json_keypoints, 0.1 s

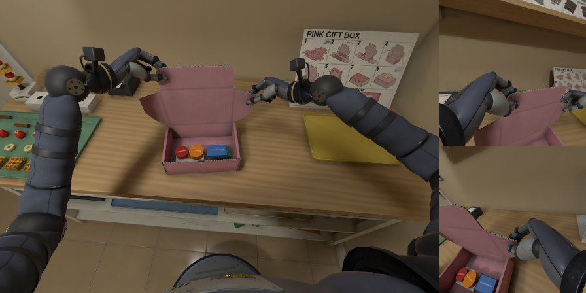R 590 -173 183, 7 77 -64, 100 -9 -1, 0, tips 15 44 123, 23 56 125, 6 56 124, -10 42 56, -22 41 51. L 613 76 285, 14 -78 -61, -94 9 -33, 0, tips 16 -38 124, 24 -53 124, 6 -48 124, -10 -43 56, -22 -41 51. Base. Head -8 54. Camera 123 -10 600, 58 -8 -81, -14 -99 0
{"right": {"points": [581.9, -264.8, 259.4, 579.9, -171.9, 182.7, 599.8, -173.7, 182.6], "thumb": [15.0, 43.8, 123.4], "index": [22.7, 55.7, 125.4], "middle": [6.0, 56.5, 124.1], "ring": [-10.0, 41.9, 56.5], "little": [-21.9, 41.4, 50.9]}, "left": {"points": [596.0, 170.0, 357.2, 603.9, 77.0, 281.2, 622.7, 75.3, 287.8], "thumb": [16.0, -38.2, 123.7], "index": [24.0, -52.8, 124.5], "middle": [5.7, -48.4, 124.1], "ring": [-10.1, -43.3, 55.7], "little": [-21.8, -41.5, 51.0]}, "base": [0.0, 0.0, 0.000], "head": [-0.140, 0.944]}

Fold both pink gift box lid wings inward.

{"right": {"points": [581.7, -264.7, 259.4, 579.6, -171.9, 182.7, 599.5, -173.7, 182.6], "thumb": [18.1, 68.9, 111.1], "index": [20.4, 41.3, 119.2], "middle": [5.4, 46.0, 119.0], "ring": [-10.0, 42.8, 55.6], "little": [-21.5, 41.5, 50.6]}, "left": {"points": [581.1, 173.1, 353.4, 597.9, 78.8, 280.5, 615.8, 77.2, 289.4], "thumb": [18.4, -64.3, 111.8], "index": [20.1, -39.5, 117.9], "middle": [4.7, -35.7, 116.2], "ring": [-10.2, -43.6, 55.5], "little": [-21.4, -41.5, 51.0]}}
